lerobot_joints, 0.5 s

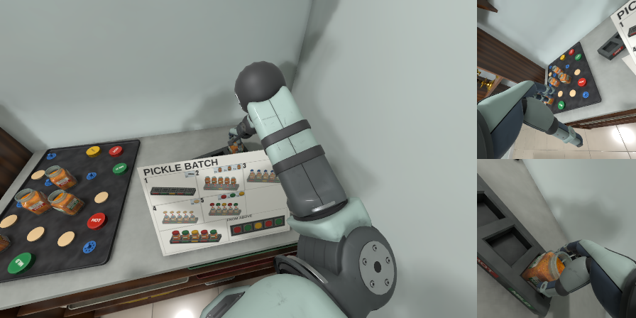R joints 123 9 -31 92 -26 7 -1, 569 -399 77, 0 0 -100, 98 -18 0, 55, tips 13 6 104, 17 73 105, 4 73 105, -11 71 102. L joints 170 54 55 137 73 -17 -11, 380 229 321, 0 0 -100, -100 0 0, 81, tips 13 10 103, 18 -89 104, 3 -89 105, -11 -90 102. Torso joints 708. Base. Head -39 49. Camera 115 -49 639, 51 -41 -75, -63 -78 0
{"right_j1.pos": 122.6, "right_j2.pos": 8.6, "right_j3.pos": -31.1, "right_j4.pos": 92.1, "right_j5.pos": -25.9, "right_j6.pos": 6.7, "right_j7.pos": -0.9, "right_grip.pos": 68, "right_thumb_x.pos": 12.6, "right_thumb_y.pos": 6.0, "right_thumb_z.pos": 104.5, "right_index_x.pos": 17.4, "right_index_y.pos": 73.2, "right_index_z.pos": 105.3, "right_middle_x.pos": 3.7, "right_middle_y.pos": 73.4, "right_middle_z.pos": 105.5, "right_ring_x.pos": -10.5, "right_ring_y.pos": 71.2, "right_ring_z.pos": 102.1, "left_j1.pos": 170.1, "left_j2.pos": 53.7, "left_j3.pos": 55.4, "left_j4.pos": 137.4, "left_j5.pos": 73.3, "left_j6.pos": -17.4, "left_j7.pos": -11.3, "left_grip.pos": 100, "left_thumb_x.pos": 12.6, "left_thumb_y.pos": 10.3, "left_thumb_z.pos": 103.3, "left_index_x.pos": 17.7, "left_index_y.pos": -89.0, "left_index_z.pos": 104.3, "left_middle_x.pos": 3.4, "left_middle_y.pos": -89.5, "left_middle_z.pos": 105.3, "left_ring_x.pos": -10.6, "left_ring_y.pos": -90.1, "left_ring_z.pos": 102.1, "t1.pos": 708.4, "forward.pos": 0.0, "left.pos": 0.0, "turn_left.pos": 0.0, "pan.pos": -38.7, "tilt.pos": 48.6}

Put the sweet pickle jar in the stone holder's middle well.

{"right_j1.pos": 132.1, "right_j2.pos": 4.1, "right_j3.pos": -34.2, "right_j4.pos": 94.3, "right_j5.pos": -28.4, "right_j6.pos": -1.2, "right_j7.pos": 0.7, "right_grip.pos": 91, "right_thumb_x.pos": 12.6, "right_thumb_y.pos": -3.0, "right_thumb_z.pos": 104.5, "right_index_x.pos": 17.4, "right_index_y.pos": 82.6, "right_index_z.pos": 105.3, "right_middle_x.pos": 3.7, "right_middle_y.pos": 82.7, "right_middle_z.pos": 105.5, "right_ring_x.pos": -10.6, "right_ring_y.pos": 82.0, "right_ring_z.pos": 102.1, "left_j1.pos": 170.1, "left_j2.pos": 53.7, "left_j3.pos": 55.4, "left_j4.pos": 137.3, "left_j5.pos": 73.3, "left_j6.pos": -17.5, "left_j7.pos": -11.4, "left_grip.pos": 100, "left_thumb_x.pos": 12.6, "left_thumb_y.pos": 10.3, "left_thumb_z.pos": 103.3, "left_index_x.pos": 17.7, "left_index_y.pos": -89.0, "left_index_z.pos": 104.3, "left_middle_x.pos": 3.4, "left_middle_y.pos": -89.5, "left_middle_z.pos": 105.3, "left_ring_x.pos": -10.6, "left_ring_y.pos": -90.1, "left_ring_z.pos": 102.1, "t1.pos": 707.8, "forward.pos": 0.0, "left.pos": 0.0, "turn_left.pos": 0.0, "pan.pos": -38.6, "tilt.pos": 48.6}
